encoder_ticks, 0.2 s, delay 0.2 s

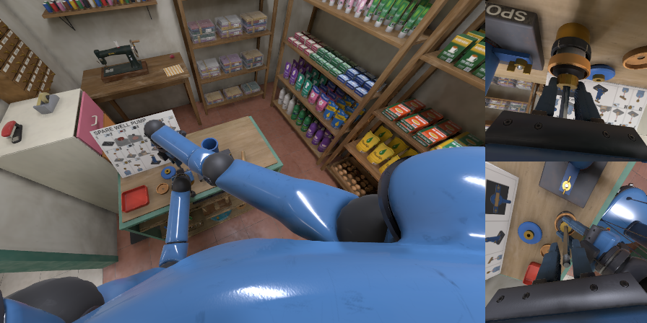R joints -40 58 31 0 -90 -95, 577 195 232, -1 0 -100, -71 -71 1, 22. L joints -8 -2 95 -17 -51 24, 578 196 113, 70 13 -71, -18 98 0, 31. Torso joints 820. Base. Camera 97 -16 901, 51 -13 -85, -24 -97 0
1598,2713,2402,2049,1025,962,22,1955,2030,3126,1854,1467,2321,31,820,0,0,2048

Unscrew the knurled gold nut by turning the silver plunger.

1599,2713,2402,2049,1026,904,5,1954,2031,3125,1856,1467,2321,0,820,0,0,2048
